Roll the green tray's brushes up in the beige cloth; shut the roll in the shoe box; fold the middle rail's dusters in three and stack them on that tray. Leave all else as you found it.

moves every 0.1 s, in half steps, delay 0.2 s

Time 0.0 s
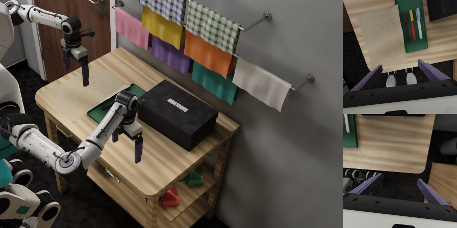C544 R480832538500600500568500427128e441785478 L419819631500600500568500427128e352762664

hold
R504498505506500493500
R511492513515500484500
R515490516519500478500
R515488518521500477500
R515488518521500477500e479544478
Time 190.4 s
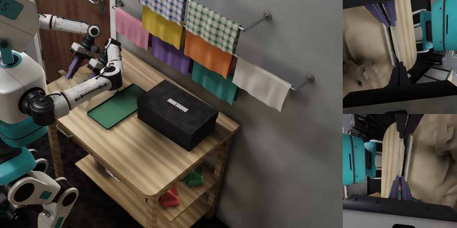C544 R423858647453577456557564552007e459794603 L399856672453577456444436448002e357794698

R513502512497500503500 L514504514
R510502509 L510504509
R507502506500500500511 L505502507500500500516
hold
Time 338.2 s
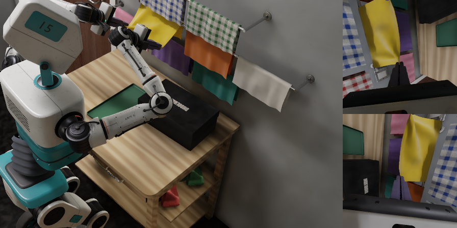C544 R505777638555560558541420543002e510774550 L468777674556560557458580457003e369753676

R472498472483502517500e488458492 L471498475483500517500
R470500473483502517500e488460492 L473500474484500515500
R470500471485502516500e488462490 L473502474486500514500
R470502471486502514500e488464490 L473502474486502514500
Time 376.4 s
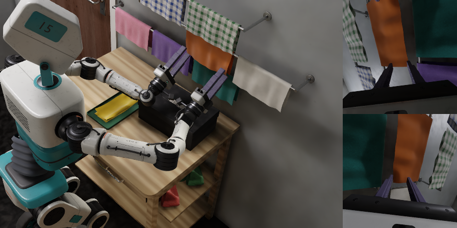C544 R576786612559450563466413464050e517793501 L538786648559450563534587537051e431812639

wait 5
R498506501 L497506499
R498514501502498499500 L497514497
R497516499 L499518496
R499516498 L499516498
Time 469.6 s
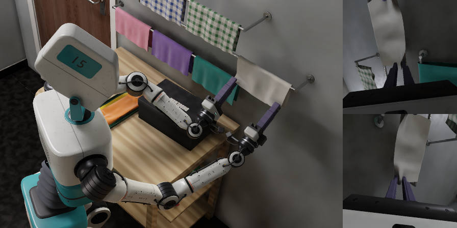C544 R624785566559450563466413463013e519840493 L586785601559450563535586537013e486792594

R499500498 L499500498
R497502497 L497500497
R497500497 L496500495
R496500495 L497498497
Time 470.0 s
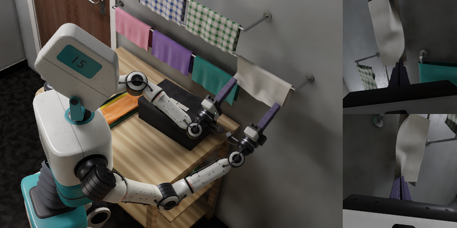C544 R624785566559450563466413463003e519841492 L586785601559450563535586537002e486792594

R494500496 L497500497
R494500496 L494500496
R496500495 L494500496
R496500495 L496500495
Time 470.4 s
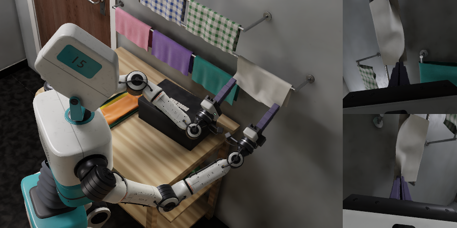C544 R623785565559450563466413463003e519842491 L585785600559450563535586537002e486791594

L497500497
R499500498
hold
hold
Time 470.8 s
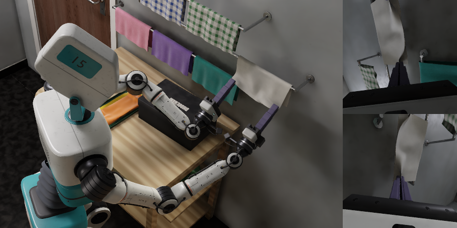C544 R622785564559450563466413463003e518843490 L584785599559450563534586537002e486791594

hold
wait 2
R500496500490500508500 L500498500491500510500
R498492501482500515500 L499496498483500517500
R492486501483498513500 L499494496483500517500
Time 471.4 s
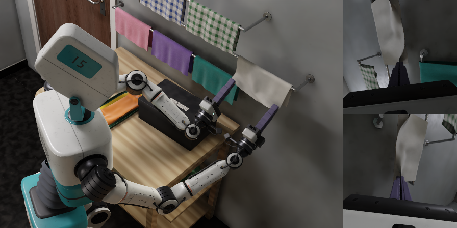C544 R622785564560451564467413464003e520842486 L584785599559451564534587536002e486790595

R494498500487498511500 L499498496486500514500
R498502501487500511500 L498498501487500511500
R500502496486500514500 L497496499487500511500
R497502493483500517500 L496494495484498515500
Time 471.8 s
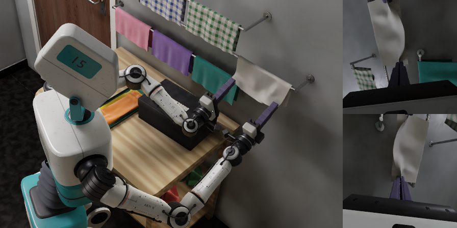C544 R621783564563465569476407474003e533826461 L584784599564466569523594525002e484785598

R496502491478500521500 L495496493479500519500
R495502491476500522500 L493494494477500519500
R493500492476498522500 L491492493480500520500e493468505
R493500492476498522500 L490494491480500520500
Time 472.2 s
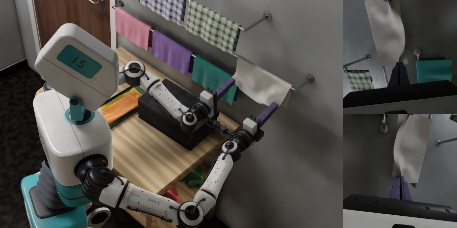C544 R621782562567482572488402487003e538799449 L583783598567483572511599512002e483780600

R492496490478500521500 L490494491479500519500
R488496492478500521500 L490494491477500519500
R486498492476498522500 L489492489478500521500
R488496490476500522500 L488492490480500520500
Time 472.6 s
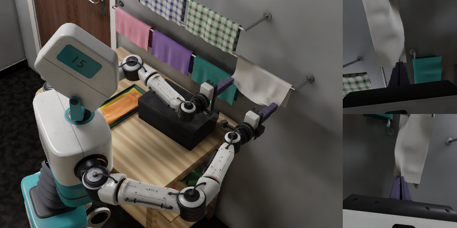C544 R619782560568504573503400503003e535773446 L581782596568505573497600496002e482775600

R492492486481502518500 L490494491482500515500
R498492488 L495496493490500508500
hold
hold
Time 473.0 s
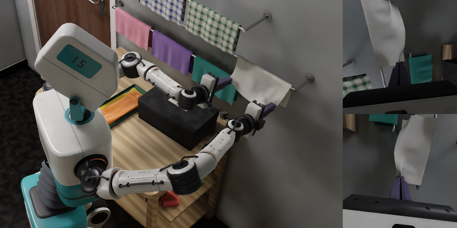C544 R617780558566523571515403517003e526751452 L579780594566524571484597482002e482772599

hold
hold
hold
hold
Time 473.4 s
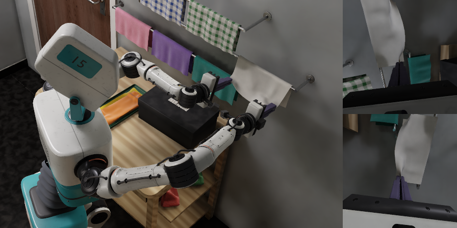C544 R617780558566524571516403517003e526750452 L579780593566524571484597482002e482772599

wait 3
Re503506497
Re508514493
Re509518490
R502500499e510524488
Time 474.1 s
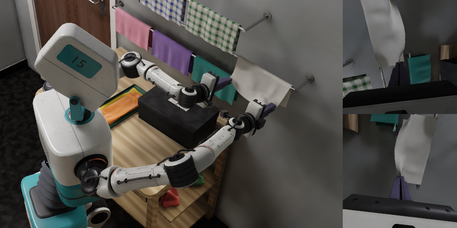C544 R617780558566524571516403518003e527752451 L579780593566524571484597482002e482772599

Re512528487
Re514532486
Re514536486
Re515538488
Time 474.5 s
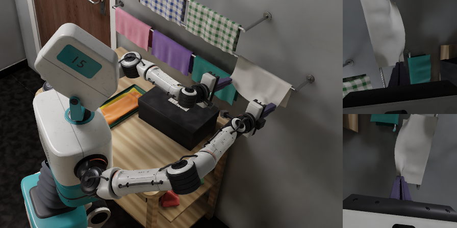C544 R617780558566524571516403518003e529757449 L579780593566524571484597482002e482772599

Re515540488
Re515544490
Re514546492 L500502500
Re513544495
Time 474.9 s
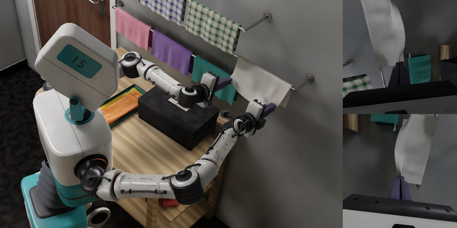C544 R617780558566524571516403518003e533766446 L579780593566524571484597482002e482772599

R500500500500500500500e512542498
R495496491492502507500e504512500 L493496494492500507500
R487492483483502517500 L484494487483500517500
R476484477478500521500 L474488476478500521500
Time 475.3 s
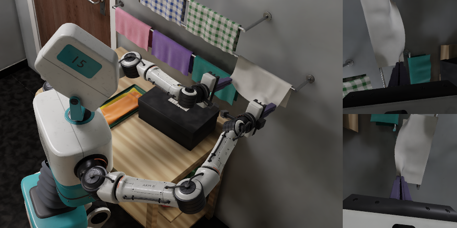C544 R617781558566525571517403519003e535773446 L579781593566525571483597482002e482772599

R470488471477498524500 L469486469476500522500
R466488466477500524500 L468486465476500522500
R462486463476500522500 L464486462478500521500
R462486461478500521500 L461488459480500520500
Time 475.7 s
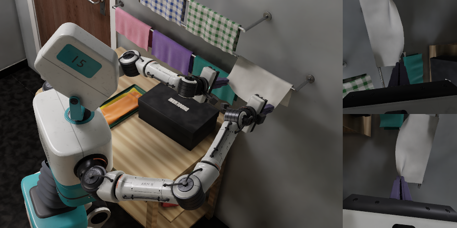C544 R612778552560546565532411534003e532765446 L573778588561546565469589466002e481767595

R464488460480500520500 L461490459480500520500e491468471
R463492465481500518500e487470505 L464494462481500518500e489464476
R464494467482500515500 L464494467483498517500e486466480
R467496470484500515500 L467496470484500515500e488470485
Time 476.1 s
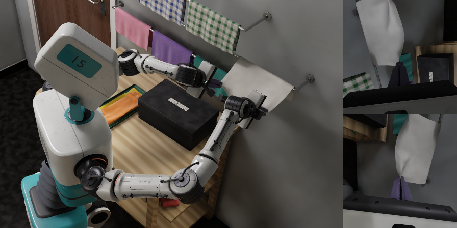C544 R603775543552564556544424547003e530759447 L565776579552564556456577453002e480760589

R470502471486500514500 L470498473486500514500e487474488
R473502474488500513500 L472500476487500511500e488476492
R471500475487500511500 L469500475487500511500e489478493
R471500475487500511500 L469500475487500511500e489478493
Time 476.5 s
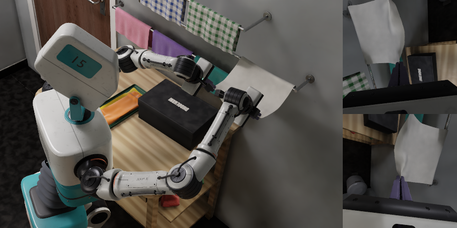C544 R596775537545575548551434555003e528756448 L558775572545575548448566445002e477754586

R472500476487500511500 L472500476489500511500e488478492
R472500476489500511500 L472500476489500511500e488480492
R472500476491500510500 L472500476489500511500e488482492
R472500476491500510500 L471500479491500510500e488482496
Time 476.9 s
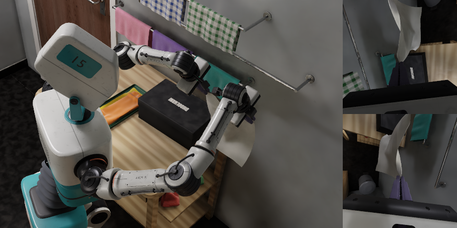C544 R590775531538583541556444561003e527753448 L552775567539582541444557440002e475750585

R473500478490500508500 L471500479493500509500e488480496
R473500480492500507500 L473500480492500507500e487480499
R473500480494500507500 L473500480492500507500e485482499
R474500482494500507500 L474500482493500505500e485482501
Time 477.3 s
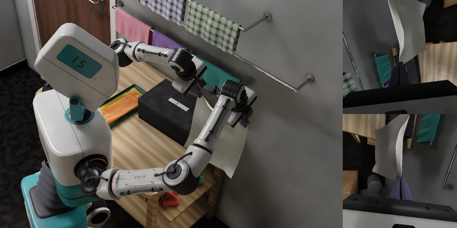C544 R584775526533588535559452564003e526752447 L545775562533587536440549437002e472745584

R475500484495500504500 L475500484495498504500e484482502
R481500490 L481500490e489486500
hold
hold
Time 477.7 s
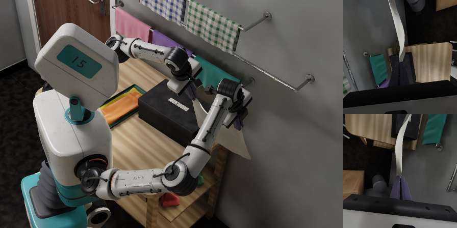C544 R579774523530590532561456566003e524751445 L540775559530590533439544434002e469742585

hold
hold
L499500498
hold
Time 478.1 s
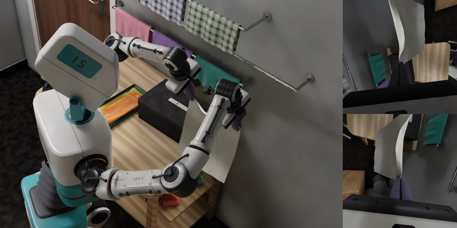C544 R578775522530590532561456566003e524751445 L540775558530590532439544434002e469742585

hold
hold
hold
hold
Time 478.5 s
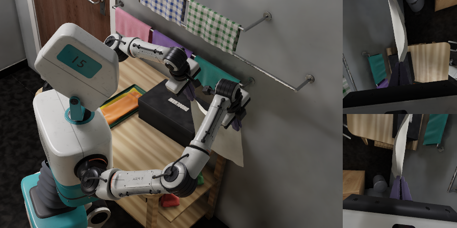C544 R578775522530590532561456566003e524751445 L540775558530590532439544434002e469742584

hold
hold
hold
hold
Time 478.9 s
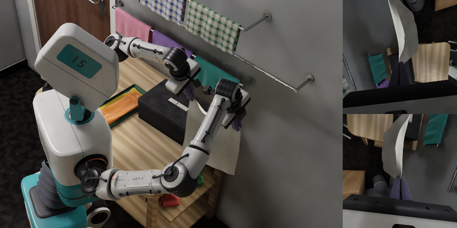C544 R578775522530590532561456566003e524751445 L540775558530590532439544434002e469742584

hold
hold
hold
hold
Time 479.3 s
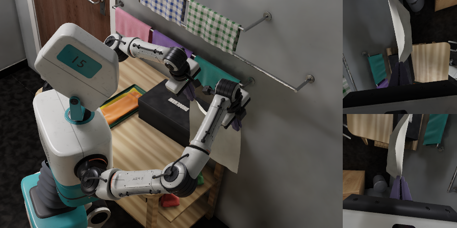C544 R578775522530590532561456566003e524751445 L540775558530590532439544434002e469742584

hold
hold
hold
hold
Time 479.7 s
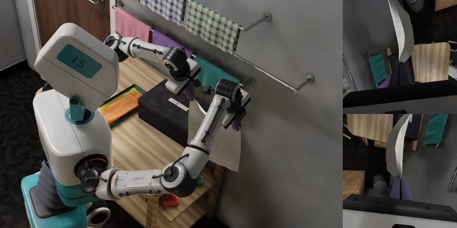C544 R578775522530590532561456566003e524751445 L540775558530590532439544434002e469742584

hold
hold
hold
hold
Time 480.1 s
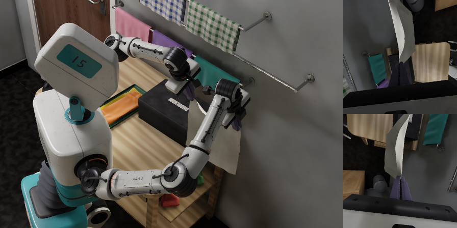C544 R578775522530590532561456566003e524751445 L540775558530590532439544434002e469742584

hold
hold
hold
hold
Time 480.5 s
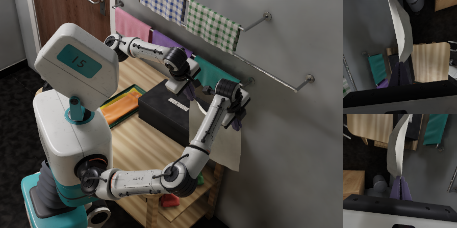C544 R578775522530590532561456566003e524751445 L540775558530590532439544434002e469742584

hold
hold
hold
hold
